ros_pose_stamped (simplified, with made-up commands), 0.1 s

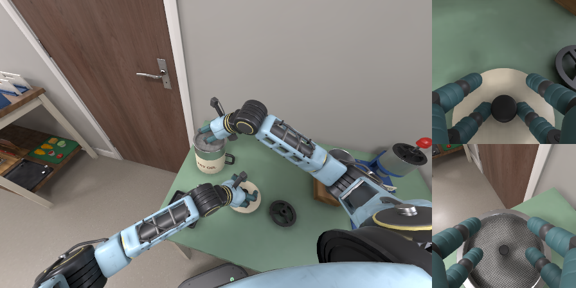R 550 -147 199, 64 31 -70, 44 -90 0, 46, tips 19 -31 131, 19 31 131, -19 31 131, -19 -31 131. L 353 -220 55, 22 -72 -65, -96 -29 1, 44, tips 19 30 131, 19 -30 131, -19 -20 133, -19 21 134. Base. Head -19 49. Camera 126 -27 635, 62 -21 -76, -32 -95 0
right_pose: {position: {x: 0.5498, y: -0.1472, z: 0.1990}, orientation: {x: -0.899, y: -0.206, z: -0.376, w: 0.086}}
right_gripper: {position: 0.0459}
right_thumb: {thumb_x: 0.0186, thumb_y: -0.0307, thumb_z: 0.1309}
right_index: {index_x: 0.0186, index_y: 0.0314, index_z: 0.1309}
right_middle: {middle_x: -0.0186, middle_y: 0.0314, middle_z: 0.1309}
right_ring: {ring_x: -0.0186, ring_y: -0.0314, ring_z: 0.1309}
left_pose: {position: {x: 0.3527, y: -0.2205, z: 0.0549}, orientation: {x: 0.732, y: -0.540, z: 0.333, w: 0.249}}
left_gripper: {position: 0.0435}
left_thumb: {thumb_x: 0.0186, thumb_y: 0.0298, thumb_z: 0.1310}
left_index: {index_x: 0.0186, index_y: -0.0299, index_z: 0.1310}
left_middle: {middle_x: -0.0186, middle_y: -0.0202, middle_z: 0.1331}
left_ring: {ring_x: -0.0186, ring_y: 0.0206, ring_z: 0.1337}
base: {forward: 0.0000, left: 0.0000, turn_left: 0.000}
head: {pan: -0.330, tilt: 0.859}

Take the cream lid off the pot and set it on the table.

right_pose: {position: {x: 0.5565, y: -0.1429, z: 0.1794}, orientation: {x: -0.901, y: -0.205, z: -0.372, w: 0.088}}
right_gripper: {position: 0.0256}
right_thumb: {thumb_x: 0.0186, thumb_y: -0.0208, thumb_z: 0.1299}
right_index: {index_x: 0.0186, index_y: 0.0189, index_z: 0.1294}
right_middle: {middle_x: -0.0186, middle_y: 0.0189, middle_z: 0.1294}
right_ring: {ring_x: -0.0186, ring_y: -0.0189, ring_z: 0.1294}
left_pose: {position: {x: 0.3528, y: -0.2208, z: 0.0547}, orientation: {x: 0.732, y: -0.540, z: 0.333, w: 0.249}}
left_gripper: {position: 0.0463}
left_thumb: {thumb_x: 0.0186, thumb_y: 0.0323, thumb_z: 0.1310}
left_index: {index_x: 0.0186, index_y: -0.0324, index_z: 0.1310}
left_middle: {middle_x: -0.0186, middle_y: -0.0223, middle_z: 0.1331}
left_ring: {ring_x: -0.0186, ring_y: 0.0227, ring_z: 0.1337}
base: {forward: 0.0000, left: 0.0001, turn_left: 0.000}
